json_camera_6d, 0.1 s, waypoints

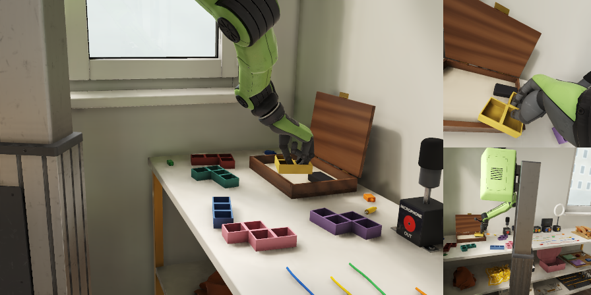R 183 39 1147, 3 92 40, 100 -2 -3, 2, tips 15 38 124, 24 54 125, 7 55 125, -10 42 56. Base. Camera 1154, 2 -97 -25
{"arm": {"position": [0.183, 0.039, 1.147], "rotation": [0.022, -0.401, 0.916, 0.999, -0.015, -0.031], "gripper": 0.002, "thumb": [0.015, 0.038, 0.124], "index": [0.024, 0.054, 0.125], "middle": [0.007, 0.055, 0.125], "ring": [-0.010, 0.042, 0.056]}, "base": [0.000, 0.000, 0.000]}

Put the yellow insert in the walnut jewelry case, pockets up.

{"arm": {"position": [0.198, 0.036, 1.150], "rotation": [-0.216, -0.390, 0.895, 0.976, -0.077, 0.202], "gripper": 0.000, "thumb": [0.017, 0.051, 0.120], "index": [0.022, 0.047, 0.123], "middle": [0.005, 0.049, 0.122], "ring": [-0.010, 0.042, 0.057]}, "base": [0.000, 0.000, 0.000]}
